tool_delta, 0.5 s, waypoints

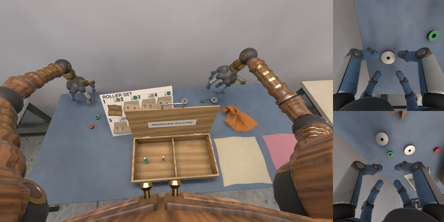R 316 748 643, -35 93 10, -88 -28 -39, 54, tips 0 -37 179, 37 0 179, 0 37 179, -37 0 179. L -585 856 637, 0 100 0, 75 0 -66, 76, tips 0 48 179, 48 0 179, 0 -48 179, -47 0 179. Base. Camera 924, 0 86 52, 100 0 0

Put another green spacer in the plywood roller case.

R516502513520526460499t500500500i500500500m500500500r500500500 L500500500500500499499t500500500i500500500m500500501r500500500 B500500500
